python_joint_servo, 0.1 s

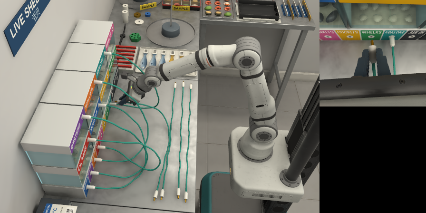R joints 3 16 105 -5 19 -4, 685 -39 134, 64 -6 -77, 5 -99 12, 12. Torso joints 377. Base. Camera 423 950 1181, 6 -68 -73, -99 -10 1
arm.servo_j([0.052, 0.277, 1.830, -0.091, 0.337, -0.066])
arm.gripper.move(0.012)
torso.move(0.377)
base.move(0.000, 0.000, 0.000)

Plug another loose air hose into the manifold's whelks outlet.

arm.servo_j([0.047, 0.347, 1.888, -0.201, 0.205, 0.067])
arm.gripper.move(0.000)
